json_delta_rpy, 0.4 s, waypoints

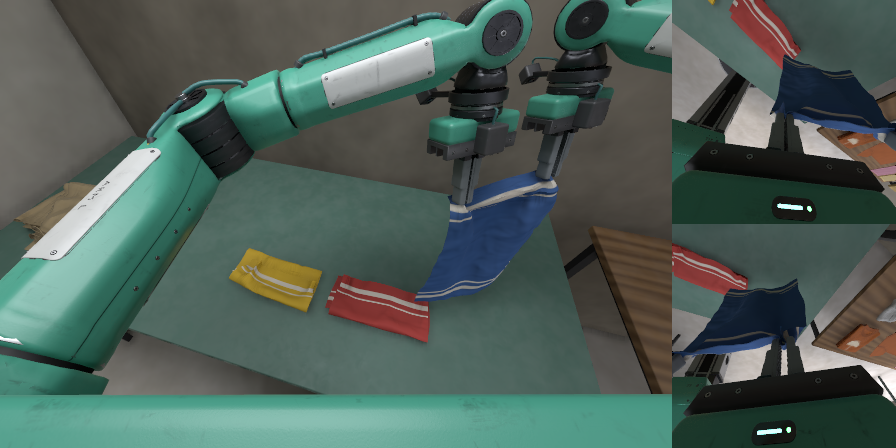R 497 -366 1210, -32 -12 -94, 33 -94 0, 9. L 438 -202 1206, -32 -11 -94, 32 -95 0, 2. Base. Head 0 50. Camera 130 -2 1505, 64 0 -77, 0 -100 0

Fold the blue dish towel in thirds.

{"right": {"position": {"x": 2.4, "y": 4.4, "z": -0.1}, "rotation": {"roll": -0.1, "pitch": 0.0, "yaw": 0.0}, "grip": 0.05}, "left": {"position": {"x": 1.5, "y": 4.1, "z": 0.2}, "rotation": {"roll": 0.1, "pitch": 0.0, "yaw": -0.1}, "grip": 0.00}, "base": {"forward": -0.5, "left": -1.5, "turn_left": -0.2}, "head": {"pan": 0.0, "tilt": 0.1}}
